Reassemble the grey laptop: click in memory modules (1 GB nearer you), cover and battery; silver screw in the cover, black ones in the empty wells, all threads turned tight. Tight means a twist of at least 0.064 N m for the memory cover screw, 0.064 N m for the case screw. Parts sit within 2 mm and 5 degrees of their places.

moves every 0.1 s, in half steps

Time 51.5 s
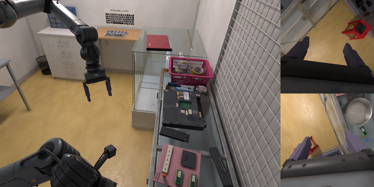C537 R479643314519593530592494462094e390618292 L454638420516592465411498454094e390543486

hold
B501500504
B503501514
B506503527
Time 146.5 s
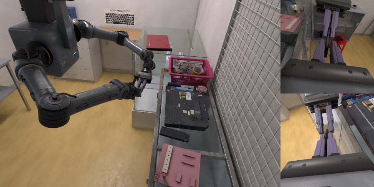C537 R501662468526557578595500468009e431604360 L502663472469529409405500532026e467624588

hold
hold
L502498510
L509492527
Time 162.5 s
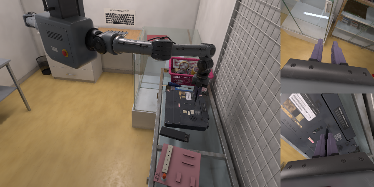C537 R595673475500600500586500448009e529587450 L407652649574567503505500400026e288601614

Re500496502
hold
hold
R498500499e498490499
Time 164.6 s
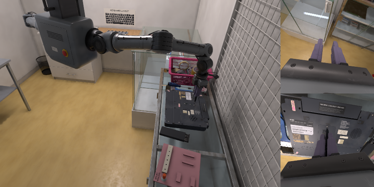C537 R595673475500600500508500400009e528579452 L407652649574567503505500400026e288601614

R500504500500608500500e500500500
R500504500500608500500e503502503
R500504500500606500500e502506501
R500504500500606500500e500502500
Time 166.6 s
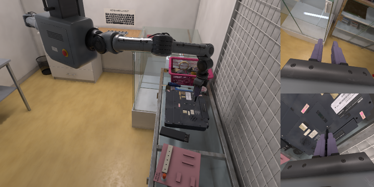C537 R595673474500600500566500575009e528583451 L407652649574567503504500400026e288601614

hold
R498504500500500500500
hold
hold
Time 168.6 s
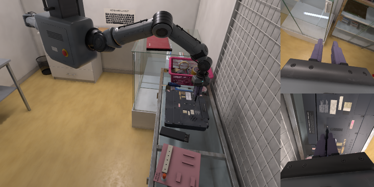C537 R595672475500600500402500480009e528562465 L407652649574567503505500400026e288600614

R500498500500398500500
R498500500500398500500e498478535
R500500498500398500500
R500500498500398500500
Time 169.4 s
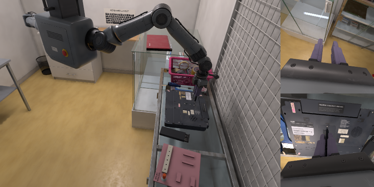C537 R595672475500600500522500403009e528556480 L407652649574567503505500400026e288601614

R501500498500398500500e506502540
R500500498500398500500
R500500500502398500500
R502500500502398500500
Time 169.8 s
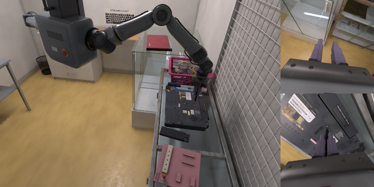C537 R595672475500600500579500439009e529557488 L407652649574567503505500400026e288600614

R502500500500398500500
R500500500500398500500
R500500500500398500500e503510520
R500500500500404500500e501504506
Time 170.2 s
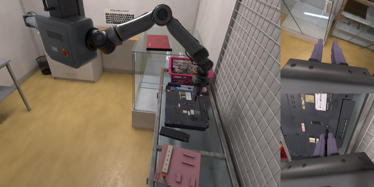C537 R595672474500600500597500523009e530559494 L407652649574567503505500400026e288601614

R500504500500440500500
R500508500500488500500e500498490
R500506500500544500500e495490470
R498504500500590500500
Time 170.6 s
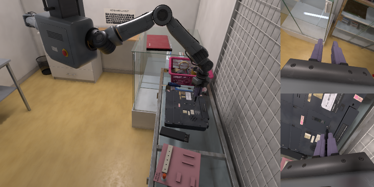C537 R595673474500600500594500535009e530558491 L407652649574567503504500400026e288601614

R498504500500608500500
R498504500500610500500
R498504500502610500500
R496504501501612498500
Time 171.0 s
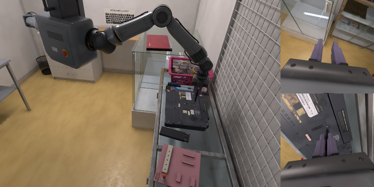C537 R595673474500600500594500465009e529557483 L407652649574567503505500400026e288601614

R496504501500612498500
R498504500500610500500
R498504500502612501500
R498504500502612500500
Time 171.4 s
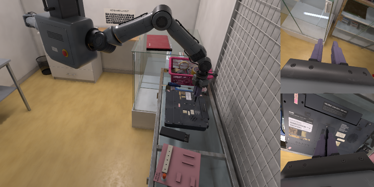C537 R595673475500600500537500407009e528557474 L407652649574567503504500400026e288601614

R499504502500610500500
R499504502500612500500
R498504500500612500500e501518469
R500504500502610500500
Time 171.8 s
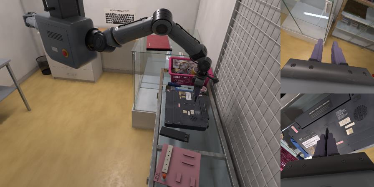C537 R595673475500600499446500416009e528561467 L407652649574567503504500400026e288601614

R500504500502610500500
R498504500500610500500
R500504500500612500500
R500504502500612500500
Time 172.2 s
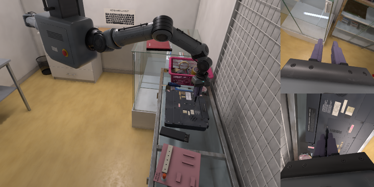C537 R595673475500600499404500473009e528567460 L407652649574567503504500400026e288600614

R500504500502610500500e501530477
R498504500502610500500
R498504500502612500500e502530481
R500504500500612500500
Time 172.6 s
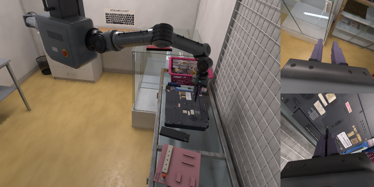C537 R595673475500600500422500562009e528573455 L407652649574567503505500400026e288601614

R500504500500610500500
R500504500502610500500
R500504500502612500500e499522488
R500504500502610500500e501512496
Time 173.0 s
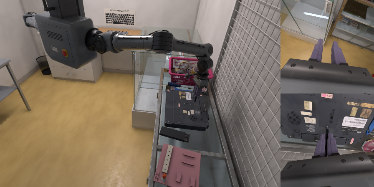C537 R595673474500600500484500599009e528579452 L407652649574567503504500400026e288600614

R500504502500610500500
R499504502500604500500e499512494
R498504500502564500500
R500504500502522500500
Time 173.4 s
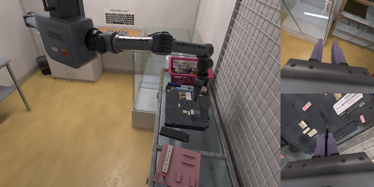C537 R595673474500600500558500581009e528581451 L407652649574567503505500400026e288601614

R500504502500506500500
hold
hold
R500500500
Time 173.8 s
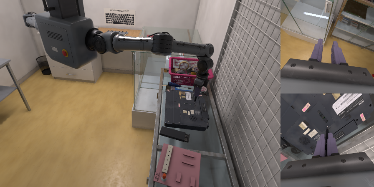C537 R595673474499600500560500580009e528581452 L407652649574567503505500400026e288601614

R502496501500492500500
R502494501500456500500
R502496500500418500500
R500500500500402500500e496466509
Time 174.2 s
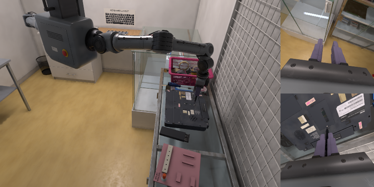C537 R595672475500600500540500592009e529579453 L407652649574567503505500400026e288601614

R498500500500400500500
R500500502500400500500
R500500502500400500500
R500500500500398500500e499466521
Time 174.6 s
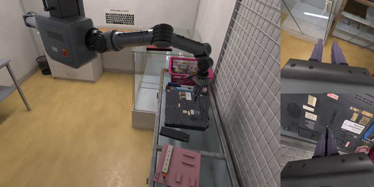C537 R595672475500600500456500590009e528572456 L407652649574567503505500400026e288601614

R500498500500398500500
R500498500500398500500
R500500500500400500500
R498500500500400500500e498472527
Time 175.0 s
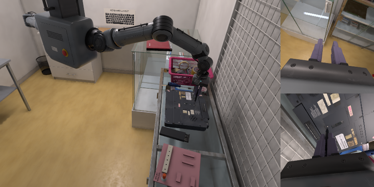C537 R595672475500600500405500532009e528565461 L407652649574567503504500400026e288600614

R500500500500398500500
R500500500500398500500
R500500500502400500500
R500500500502400500500
